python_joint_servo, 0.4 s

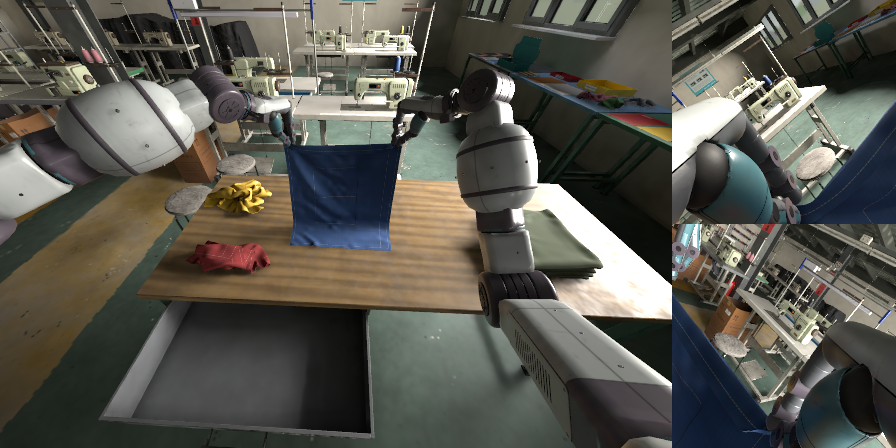R joints 67 20 -8 93 50 -81 -17, 866 -193 1165, 30 22 -93, 74 56 37, 0, tips 20 49 153, 30 60 154, 8 60 154. L joints 101 49 -75 97 58 -45 31, 874 150 1164, 34 -15 -93, -83 41 -37, 0, tips 21 -46 154, 31 -63 155, 8 -59 153. Torso joints 500. Base. Head 0 45. Camera 184 0 1471, 71 0 -71, 0 -100 0
right.servo_j([1.174, 0.355, -0.132, 1.626, 0.875, -1.418, -0.298])
right.gripper.move(0.000)
right.move_thumb(0.020, 0.049, 0.153)
right.move_index(0.030, 0.060, 0.154)
right.move_middle(0.008, 0.060, 0.154)
left.servo_j([1.762, 0.850, -1.306, 1.701, 1.013, -0.790, 0.534])
left.gripper.move(0.000)
left.move_thumb(0.021, -0.046, 0.154)
left.move_index(0.031, -0.063, 0.155)
left.move_middle(0.008, -0.059, 0.153)
torso.move(0.500)
base.move(0.000, 0.000, 0.000)
head.move(0.000, 0.786)

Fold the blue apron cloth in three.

right.servo_j([1.171, 0.345, -0.125, 1.613, 0.861, -1.419, -0.302])
right.move_thumb(0.026, 0.086, 0.135)
right.move_index(0.028, 0.036, 0.142)
right.move_middle(0.007, 0.048, 0.147)
left.servo_j([1.758, 0.834, -1.310, 1.674, 1.013, -0.780, 0.524])
left.move_thumb(0.027, -0.086, 0.136)
left.move_index(0.028, -0.037, 0.142)
left.move_middle(0.007, -0.050, 0.148)
